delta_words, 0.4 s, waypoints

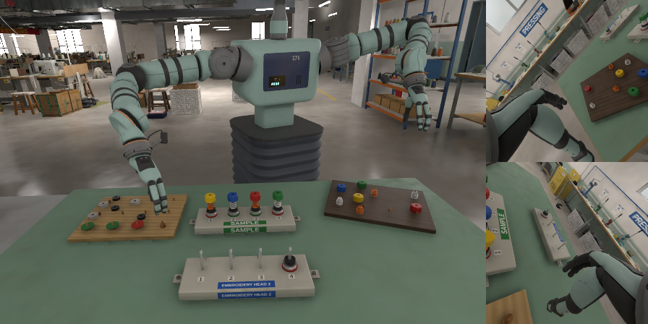R -214 341 604, 0 100 0, 50 0 -86, 52, tips 13 7 105, 20 71 106, 5 72 105. L 521 251 897, 0 100 0, -1 0 100, 81, tips 13 10 103, 18 -89 104, 3 -90 105. Base. Camera 457, -1 37 93, 100 3 0

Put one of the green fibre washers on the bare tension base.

R left 104 down 31 away 41 tipaway 0 open 1t500500500i500500500m500500500 L right 0 B500500500
